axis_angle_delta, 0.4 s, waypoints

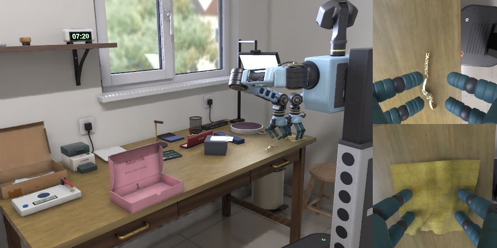R 424 -167 15, 0 0 -100, -100 -2 0, 60, tips 18 -38 131, 19 38 131, -19 38 131, -19 -38 131. L 348 36 46, 0 0 -100, -100 -7 0, 26, tips 19 21 109, 19 -21 109, -19 -21 109, -19 21 109. Base. Camera -896 1318 584, 84 -48 -25, -51 -86 -3

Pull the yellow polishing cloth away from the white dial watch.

right position: 0.3 -0.1 1.1; rotation: -0.01 0.16 -0.99 0.5; gripper: 2.9; thumb: 0.0 1.8 0.0; index: 0.0 -1.7 0.0; middle: 0.0 -1.7 0.0; ring: 0.0 1.7 0.0
left position: 0.0 0.0 0.0; gripper: 2.6; thumb: 0.0 0.0 0.0; index: 0.0 0.0 0.0; middle: 0.0 0.0 0.0; ring: 0.0 0.0 0.0
base: 0.0 0.0 0.0
